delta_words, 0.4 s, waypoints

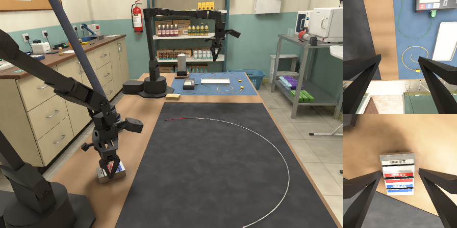R -202 426 563, 0 100 -2, -42 2 91, 66. L 218 252 1230, -2 100 0, 23 1 97, 66. Camera 450, -2 42 91, 100 4 0

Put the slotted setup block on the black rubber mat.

R left 1 down 7 L right 0
